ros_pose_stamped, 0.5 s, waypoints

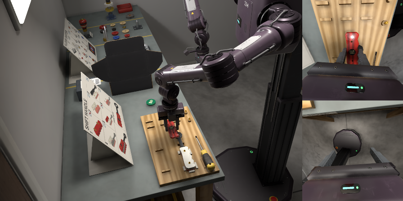R 254 -208 933, 0 18 -98, 17 -97 -17, 110. L 479 168 930, 0 0 -100, -100 -2 0, 37. Base. Camera 553 1126 1851, 0 -79 -62, -99 8 -10
right_pose: {position: {x: 0.2536, y: -0.2080, z: 0.9332}, orientation: {x: -0.992, y: -0.086, z: -0.007, w: 0.088}}
right_gripper: {position: 0.1100}
left_pose: {position: {x: 0.4789, y: 0.1682, z: 0.9300}, orientation: {x: -0.713, y: 0.702, z: -0.002, w: 0.000}}
left_gripper: {position: 0.0375}
base: {forward: 0.0000, left: 0.0000, turn_left: 0.000}

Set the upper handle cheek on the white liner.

right_pose: {position: {x: 0.2534, y: -0.2080, z: 0.9334}, orientation: {x: -0.992, y: -0.086, z: -0.007, w: 0.088}}
left_pose: {position: {x: 0.4471, y: 0.2801, z: 0.9318}, orientation: {x: -0.712, y: 0.702, z: 0.000, w: 0.000}}
left_gripper: {position: 0.0261}
